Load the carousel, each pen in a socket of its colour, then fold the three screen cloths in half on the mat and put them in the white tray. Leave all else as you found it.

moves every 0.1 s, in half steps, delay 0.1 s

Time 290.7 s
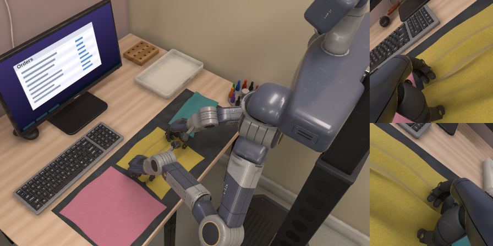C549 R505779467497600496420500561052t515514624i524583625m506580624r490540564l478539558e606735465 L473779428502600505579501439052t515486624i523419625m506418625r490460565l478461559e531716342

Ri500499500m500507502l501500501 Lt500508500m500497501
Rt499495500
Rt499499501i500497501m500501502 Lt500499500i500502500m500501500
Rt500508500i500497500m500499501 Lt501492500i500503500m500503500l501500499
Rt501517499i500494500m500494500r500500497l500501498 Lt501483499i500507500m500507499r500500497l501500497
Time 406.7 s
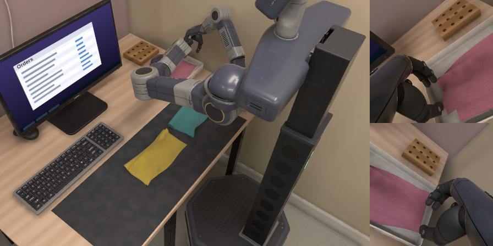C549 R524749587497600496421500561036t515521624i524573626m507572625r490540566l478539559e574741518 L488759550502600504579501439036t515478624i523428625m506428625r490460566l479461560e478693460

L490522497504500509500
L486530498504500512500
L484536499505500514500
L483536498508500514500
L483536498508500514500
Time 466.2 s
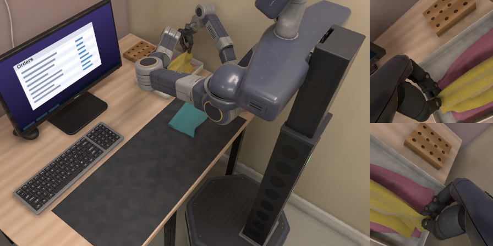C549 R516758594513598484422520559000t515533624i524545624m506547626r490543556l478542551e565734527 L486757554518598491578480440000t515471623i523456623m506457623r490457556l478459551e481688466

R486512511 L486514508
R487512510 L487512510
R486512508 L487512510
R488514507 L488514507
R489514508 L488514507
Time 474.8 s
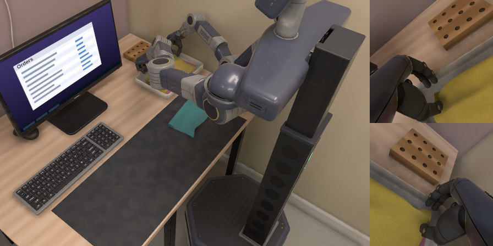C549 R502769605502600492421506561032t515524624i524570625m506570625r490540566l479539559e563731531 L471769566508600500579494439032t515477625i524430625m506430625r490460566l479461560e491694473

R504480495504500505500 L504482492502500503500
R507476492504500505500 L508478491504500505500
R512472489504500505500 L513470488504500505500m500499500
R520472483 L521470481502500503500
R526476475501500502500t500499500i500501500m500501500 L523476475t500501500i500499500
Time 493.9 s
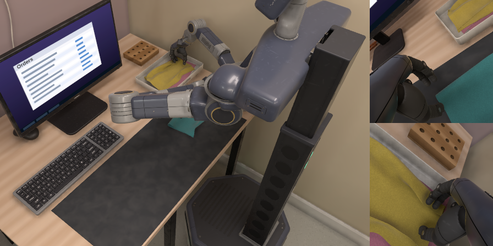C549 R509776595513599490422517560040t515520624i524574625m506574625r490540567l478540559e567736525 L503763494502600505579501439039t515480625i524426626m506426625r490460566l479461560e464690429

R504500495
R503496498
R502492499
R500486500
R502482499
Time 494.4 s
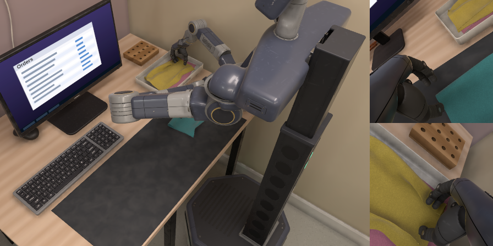C549 R509775595513599490422517560040t515520624i524574625m506574625r490540567l478540559e567736525 L503763494502600505579501439039t515480625i524426626m506426625r490460566l479461560e464690429

R502478499
R502476499
R505474496501500504500
R508472491502500506500
R513468488503500508500
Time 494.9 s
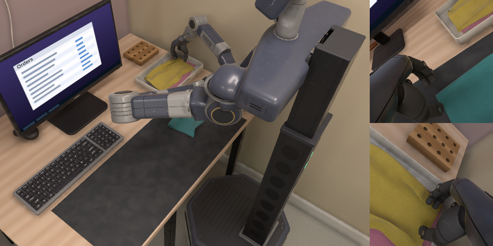C549 R510769595512599490422516560040t515520624i524574625m506574625r490540567l478540559e567736525 L503763494502600505579501439039t515480625i524426626m506426625r490460566l479461560e464690429

R515466486504500512500
R515466484504500512500e508508481
R515466484503500510500
R515466486504500509500
R513470488504500509500
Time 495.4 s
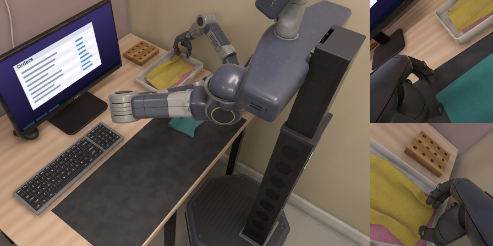C549 R513760591502600494421505561040t515520624i524574625m506574625r490540567l478540559e571739520 L503763494502600505579501439039t515480625i524426626m506426625r490460566l479461560e464689429

R510478490502500509500
R507484492
hold
hold
hold
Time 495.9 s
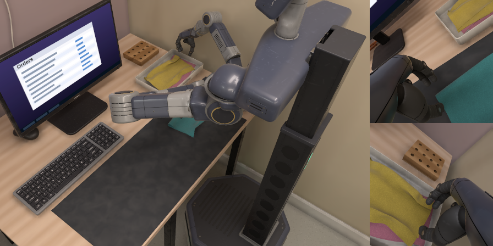C549 R515755589497600496420500561040t515520624i524574625m506574625r490540567l478540559e572740518 L503763494502600505579501439039t515480625i524426626m506426625r490460566l479461560e464689429

R500502503
R496508505503500500500
R491516512
R489522516
R487524520503500500500
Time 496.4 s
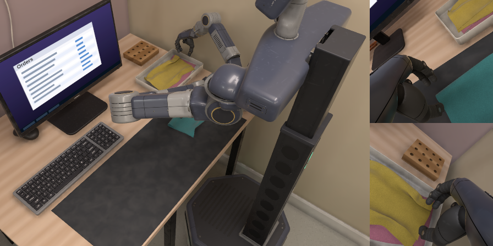C549 R513758591497600497420500561040t515520624i524574625m506574625r490540567l478540559e572740519 L503763494502600505579501439039t515480625i524426626m506426625r490460566l479461560e464689429

R487526520504500499500
R487528520
R486528518503502500500
R486526518504502499500
R487526520504500499500
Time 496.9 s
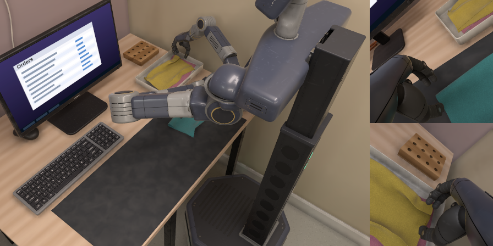C549 R509766597498600499421499561040t515520624i524574625m506574625r490540567l478540559e570739521 L503763494502600505579501439039t515480625i524426626m506426625r490460566l479461560e464689429

R489524518
R491522512503500500500
R496516505
R500512500
R502512499
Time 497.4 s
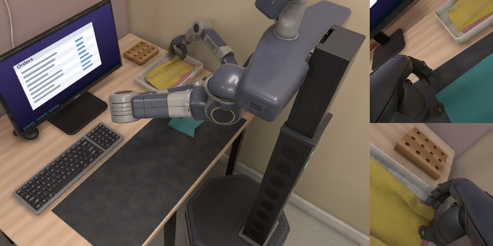C549 R507772601498600501421498561040t515520624i524574625m506574625r490540567l478540559e570738522 L503763494502600505579501439039t515480625i524426626m506426625r490460566l479461560e464689429

R502512499
R502512499
R502512499
R502512499
R502510499
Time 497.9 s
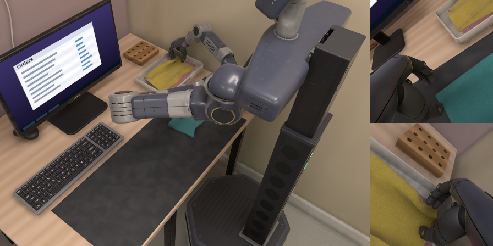C549 R507776601498600501421498561040t515520624i524574625m506574625r490540567l478540559e570738522 L503763494502600505579501439039t515480625i524426626m506426625r490460566l479461560e464689429

R502510499
R502510499
R502508499
hold
R502506499t500499500
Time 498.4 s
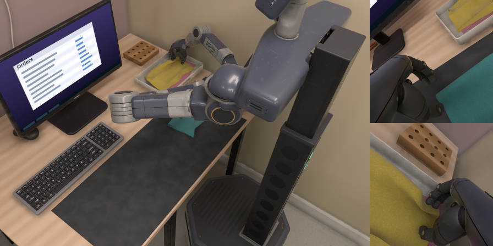C549 R507778601498600501421498561040t515520624i524574625m506574625r490540567l478540559e570738522 L503763494502600505579501439039t515480625i524426626m506426625r490460566l479461560e464689429

Rt500497500i499502500m500502500
R503506498i499502500
R506506495t499495501i500505501m500504501
Rt499494501
R506506495t499491501i500506501m500504500
R508506494t500491500i500505500
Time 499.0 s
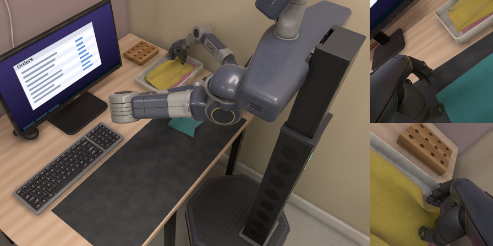C549 R507778601498600502421498561046t515518624i524579626m506579626r490540567l478540559e571739521 L503763494502600505579501439039t515480625i524426626m506426625r490460566l479461560e464689429

R507508492t500490500i500505500
R507508492t500489500i500505500m500502500
Rt500488500i500506500m500503500
R508506494t500488499i500507499m500504500
R508508494t501488499i501508499m500504500
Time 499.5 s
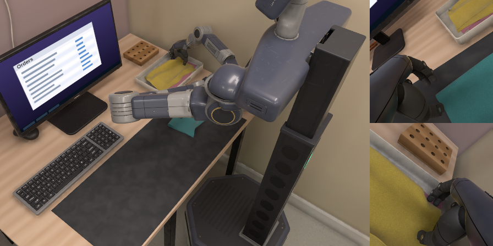C549 R508778600498600502421498561059t515509624i523584626m507583625r490540567l478540559e572739521 L503763494502600505579501439039t515480625i524426626m506426625r490460566l479461560e464689429

R506508495t501490499i501507499m500503500
R506506495t501491500
Rt500494500
Rt500498500i500498500
Rt500501500i500496500
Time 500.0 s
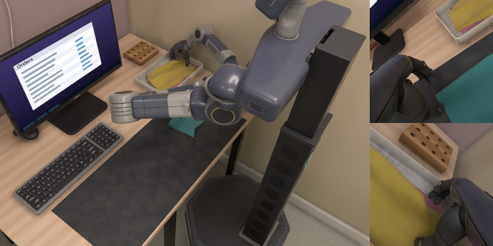C549 R509778599498600501421498561073t515500624i524590625m507586625r490540567l478540559e572740520 L503763494502600505579501439039t515480625i524426626m506426625r490460566l479461560e464689429

Rt500502500
R502502496t500503501i500497501
R502498496t500504501
R503490498t501505501
R502482499t501505500
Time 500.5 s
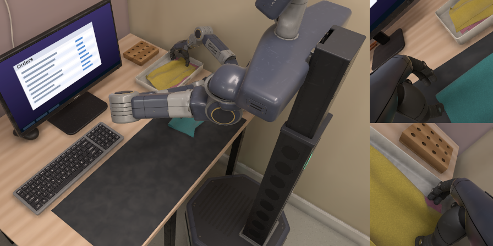C549 R509777599499600501421498561067t515504625i524586626m507586625r490540567l478540559e572740520 L503763494502600505579501439039t515480625i524426626m506426625r490460566l479461560e464689429

R500476500t500504500
R500474497
R502474496t500504500i500498500m500497500r500500499
R502474493t500503500
R506472488498500501500t500505500
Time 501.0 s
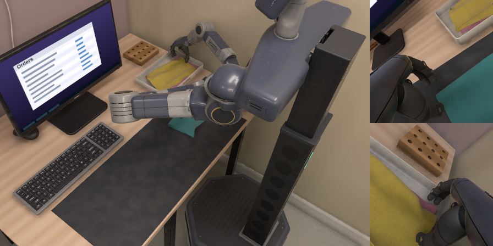C549 R509771598498600501421498561060t515510625i524584626m507584625r490540566l478540559e572739520 L503763494502600505579501439039t515480625i524426626m506426625r490460566l479461560e464689429

R510468480496500501500t500514499i499493500m500493499r500500497l501500498
R513466478t500501500i500500499m500499500r500500501l501499500
R511466479497500500500t500508499i500495499m500494499r500500499l500500499
R510468477496500501500t500498500i500497500m500498501r500500502l500500501
R510468477t500506499i500496500m500497500r499500500
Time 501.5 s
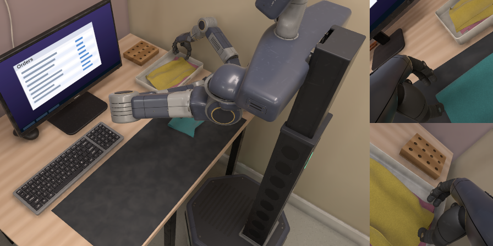C549 R512763594498600499421499561047t515517624i524580625m507579625r490540565l479539558e572740519 L503763494502600505579501439039t515480625i524426626m506426625r490460566l479461560e464689429

R511468479t500500501m500498500r500500501
R511470482497500500500t500504500i500498500m500498500
R508478484496498501500t501512498i500494499m500493498r500500498l500500498
R504484489t500502500i500499500m500499500r500500501l500500501
Rt500509498i500495499m500495499r500500499l500500499
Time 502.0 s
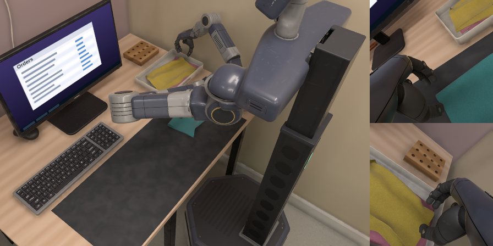C549 R514756588497600496420500561033t516526623i524574625m506573624r490540565l479539558e573740518 L503763494502600505579501439039t515480625i524426626m506426625r490460566l479461560e464689429

Rt499493501i500501501m500502501r500500501l500500501
hold
hold
hold
hold
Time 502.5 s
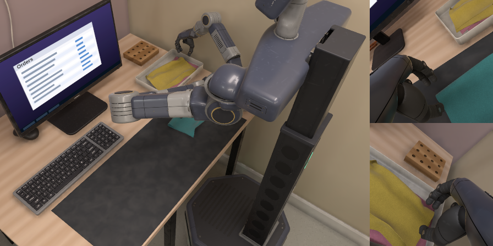C549 R514755588497600496420500560039t515520624i524575626m507574625r490540566l478539559e573740518 L503763494502600505579501439039t515480625i524426626m506426625r490460566l479461560e464689429

R504496489
R510496477
R516494458
R519492443
R522492436
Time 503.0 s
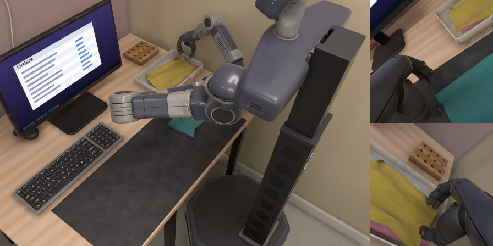C549 R516754582497600496420500561040t515520624i524575626m507574625r490540566l478539559e575742515 L503763494502600505579501439039t515480625i524426626m506426625r490460566l479461560e464689429

R525494433
R525498433
R522504433
R522510433
R523514435
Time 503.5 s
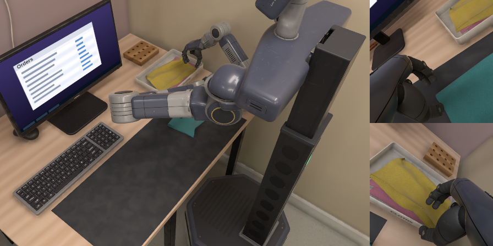C549 R523755562497600496420500561040t515520624i524575626m507574625r490540566l478539559e591747504 L503763494502600505579501439039t515480625i524426626m506426625r490460566l479461560e464689429

R523516435
R523518435
R522518433
R520518434
R520518437
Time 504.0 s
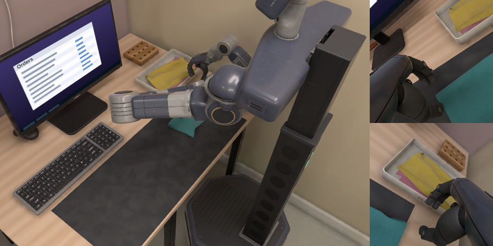C549 R529760544497600496420500561040t515520624i524575626m507574625r490540566l478539559e610747496 L503763494502600505579501439039t515480625i524426626m506426625r490460566l479461560e464689429

R521518441
R516514455
R509508473
R505502486
hold
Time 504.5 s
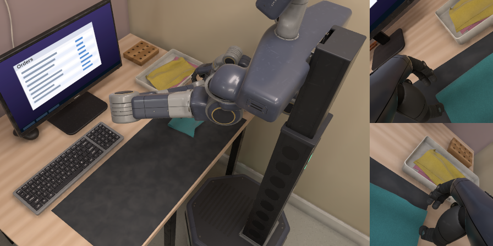C549 R532763534497600496420500560040t515520624i524575626m507574625r490540566l478539559e621744494 L503763494502600505579501439039t515480625i524426626m506426625r490460566l479461560e464689429

hold
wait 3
R501500502
hold
hold
hold
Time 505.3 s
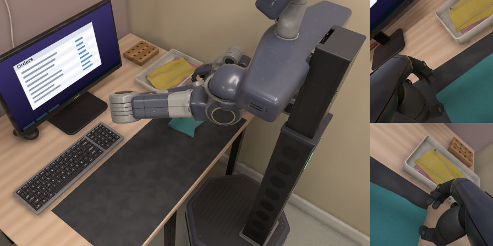C549 R532763534497600496420500561040t515520624i524575626m507574625r490540566l478539559e621744494 L503763494502600505579501439039t515480625i524426626m506426625r490460566l479461560e464689429

R498504501 L500504500500498500500
R495510504500498500500 L497510502500496500500
R490518507500494500500 L494520505500494500500
R486526511500492500500 L492528506499492498500
R482530513500492500500 L490532507499492498500
R484530512501492502500 L490530507500492500500
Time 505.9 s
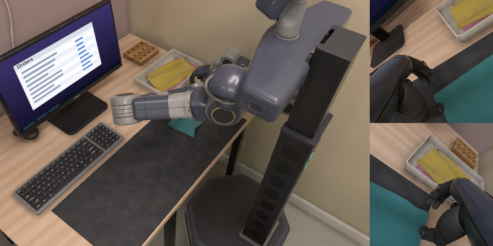C549 R529768536498600495418501557040t515520624i524575626m507574625r490540566l478539559e618745494 L501768495503600504582500443039t515480625i524426626m506426625r490460566l479461560e465694429

R489526506 L495526504e505512506
R497522502500498500500 L500522500500498500500e503506508
R500520500 L502518499
R500520500 L502516499
R500520497 L500516500
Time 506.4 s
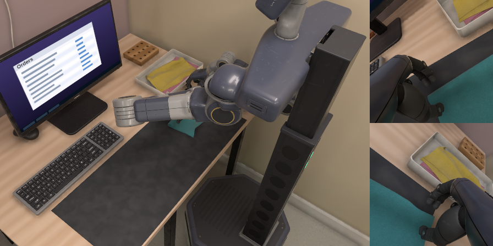C549 R527775538497600496416500554040t515520624i524575626m507574625r490540566l478539559e618745494 L500775496503600504584500446039t515480625i524426626m506426625r490460566l479461560e466697431

R502516499 L500516500
R502512499 L502512499
R502508499 L502508499
hold
hold
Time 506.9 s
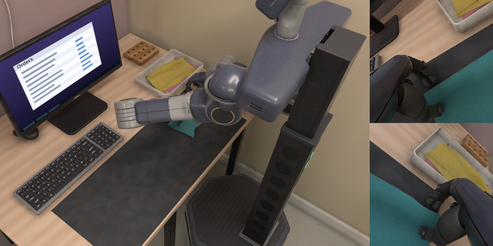C549 R527778538497600496416500554040t515520624i524575626m507574625r490540566l478539559e619745494 L500778496503600504584500446039t515480625i524426626m506426625r490460566l479461560e467699431

hold
Rt500505500i500494500m500496500 Lt500494500i500506500m500505500
hold
Rt500505500i500494499m500496500 Li500506500m500505500
Rt500504500i500494499m500496500 Lt500495500i500506500m500505500
Rt500503500i500495500m500496500 Lt500496500i500506500m500505500
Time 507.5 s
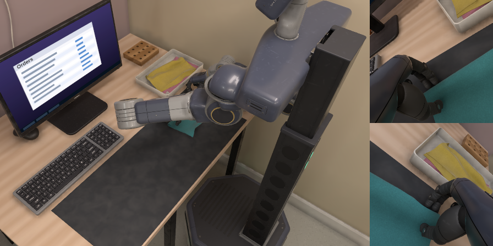C549 R527778538497600496416500554028t515525624i524567625m506569625r490540566l478539559e619745494 L500778496503600504584500446027t515474625i524433626m506432625r490460566l479461560e467698431

Rt500503500m500496500 Lt500496500i500506500m500505500
Rt500504500i500497500m500496500 Lt500495500i500506500m500505500
Rt500504500i500495500m500496500 Lt500495500i500506500m500505500
Rt500504500m500496500 Lt500495500i500506500m500505500
Rt500504500i500496500m500496500 Lt500495500i500507500m500506500
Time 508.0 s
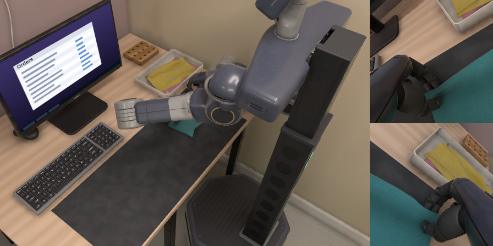C549 R527778538497600496416500554018t515530624i524561625m506564625r490540566l478539559e619745494 L500778496503600504584500446013t515468625i524441626m506439626r490460566l479461560e467698431

Rt500504500i500495500m500496500 Lt500495500i500507500m500506500
Rt500504500i500495500m500496500 Lt500494499i499508499m500506499
Rt500504500i500495500m500496500 Lt500493499i499508498m500507499
Rt500504500i500495500m500495500 Lt499493499m500508499
Rt500504500i500495500m500495500 Lt500492498m499505498
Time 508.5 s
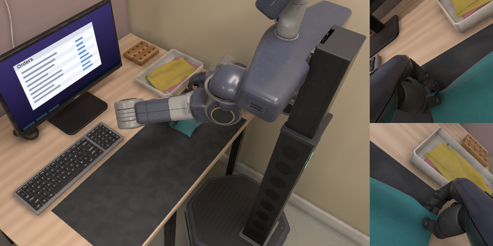C549 R527778538497600496416500554005t515536624i524554626m506557625r490540566l478539559e619745494 L500778496503600504584500446004t516466626i524450626m507444627r490460566l479461560e467698431

Rt500504500i500494500m500495500 Lt501480493i497509496m499511494r500500497l500500498
Rt500505500i500494499m500495500 Lt502470488i495514494m498516491
Rt500506500m500494500 Lt503469486i495515493m498515491r500500497l501500497
Rt500505499m500494499 Lm499512493r500500497l501500497
Rm499497499 Li496517492r500500497
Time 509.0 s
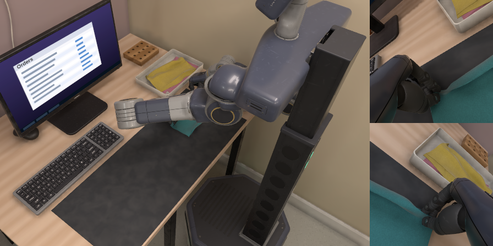C549 R527778538497600496416500554000t515537626i525550626m507553627r490540566l478539559e619745494 L500778496503600504584500446000t515462625i522450626m505449624r490460563l479461557e467698431

Rt501517495i497492497m499492496r500500499l501500499 Lr500500497l500500498
Rt502527490i495487495m498488493r500500497l501500497 Lm503510495r500500497l500500498
Rt503534485i494484493m498484491 Ll500499498
Rr500500497 Li495516493r500499497l500499498
Rr500500497l500500498 L500500497l500499498
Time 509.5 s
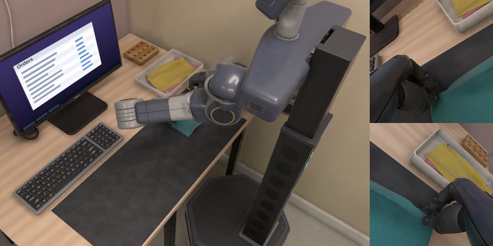C549 R527778537497600496416500554000t515538626i524550626m507552626r490540563l479539557e619745494 L500778496503600504584500446000t514461624i524450625m502451624r490460559l479460554e467698431

Ri495483493l500500498 Ll500499498
Rr500500497l501501498 Lt504472487r500499499
Rr500500497l501501498 Lr500499499l500499499
Rl500501498
Rt503533485r500501498l500500498 Lr500499499
Rl500501498 Lr500499499
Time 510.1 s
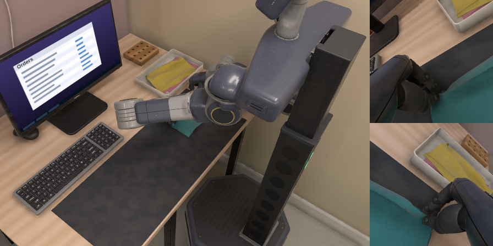C549 R527778538497600496416500554000t516538626i525549625m508552626r490541558l479541552e619745494 L500778496503600504584500446000t514461624i524451625m502451624r490458556l478458551e467698430

Rr500501499
R502498499r499501499l500501499 L500498497r499499499
R502494499 L500494497
R500488500r499501499 L502488499
R501486502r500501499 L500486500
R503486500 L500486500
R502484499r500502499 L500484497
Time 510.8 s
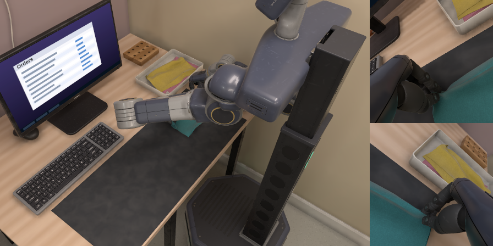C549 R527776538497600496416500554000t516538626i525549625m508552626r490542556l478542551e619745494 L500776496503600504584500446000t514461624i524451625m502451624r490457556l478458551e466697430

R500484500 L500484497
R500488500 L502488499e498490504
R503492500 L502492499
R503494500
hold
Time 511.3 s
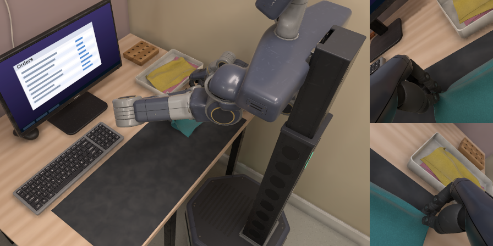C549 R527773538497600496416500554000t516538626i525549625m508552626r490543556l478542551e618745494 L500773496503600504584500446000t514461624i524451625m502451624r489457556l478458551e466696430

hold
hold
R502496499 L502496499
R503492498 L502492499500502500500
R503486498500502500500 L503486498
R505482496 L504480495
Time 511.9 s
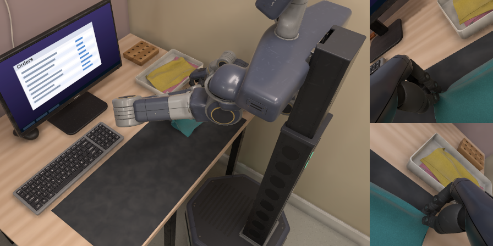C549 R527772537497600496416500554000t516538626i525549625m508552626r490543556l478542551e618745494 L500772496503600504584500446000t514461624i524451625m502451624r489457556l478458551e466695430

R505478496 L504478495
R506478495 L503478498
R505478496 L503478498501502502500
R505478496 L505478496e495482504
R505476496500502500500 L503478498e495482504
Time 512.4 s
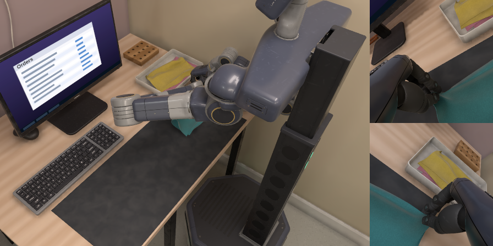C549 R528767536497600496416500555000t516538626i525549625m508552626r490543556l478542551e617745495 L501767495503600504583500445000t514461624i524451625m502451624r489457556l478458551e465693429

R506476498 L503478498
R506476498 L505476496500502500500
R506476498 L505474496
R508472497500502500500 L504472499
R509470498 L504470499
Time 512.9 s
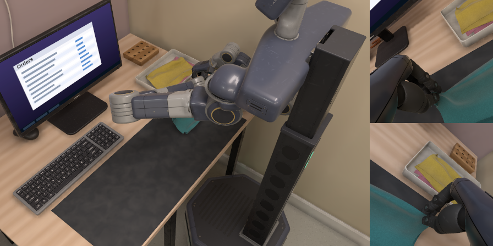C549 R529760536497600496417500556000t516538626i525549625m508552626r490543556l478542551e614746495 L501760495503600505583500444000t514461624i524451625m502451624r489457556l478458551e464689429

R507468500 L506468501498502501500
R507466500 L506468501e496482505
R507466500500502500500 L506466501500502500500e498480504
R508466501 L506466501e496478501
R508468501500502500500 L506468501500502500500
